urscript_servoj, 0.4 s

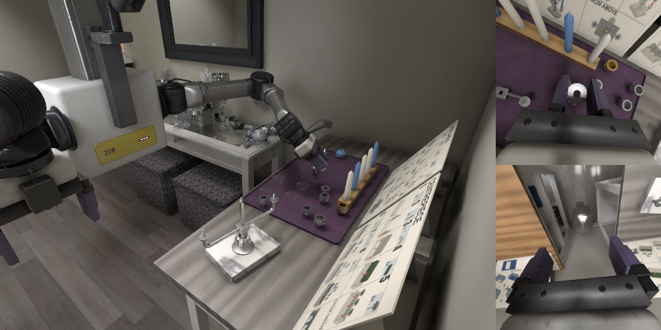R joints 110 57 -87 98 -76 108 -136, 500 -340 332, 0 0 -100, 0 100 0, 94. L joints 93 68 -104 111 -139 61 77, 582 412 133, 69 21 -69, 30 -96 0, 31. Torso joints 358. Base. Camera 905 -400 593, -55 68 -48, 79 62 -2
servoj([1.9206, 0.9896, -1.5162, 1.7073, -1.3226, 1.8853, -2.3784]) # right
rq_move(0) # right
servoj([1.6271, 1.1855, -1.8228, 1.9355, -2.4191, 1.0668, 1.3415]) # left
rq_move(172) # left
set_torso([0.358])
set_base([0.000, 0.000, 0.0000])

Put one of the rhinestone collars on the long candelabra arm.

servoj([1.9159, 0.9923, -1.5179, 1.7123, -1.3255, 1.8794, -2.3776]) # right
servoj([1.6968, 1.0622, -1.8002, 2.0762, -2.3872, 1.2668, 1.4625]) # left
rq_move(255) # left
set_torso([0.361])
